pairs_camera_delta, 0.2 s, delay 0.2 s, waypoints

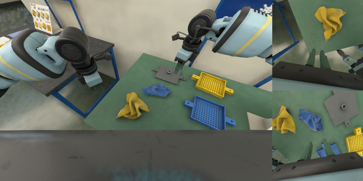R 226 -112 486, -1 58 82, 69 -59 42, 35. L -166 -5 418, 1 57 82, 53 69 -49, 16. Base. Head 0 54. Camera 572, 0 -58 -81

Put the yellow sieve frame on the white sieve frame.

R: position x=+41 y=+7 z=+7 rotation rx=+0.0 ry=-0.9 rz=-1.2 | L: position x=+0 y=+0 z=+1 rotation rx=+0.1 ry=+0.1 rz=+0.2 | base forward=+1 left=+0 turn_left=+0.0 | head pan=-0.1 tilt=+0.0
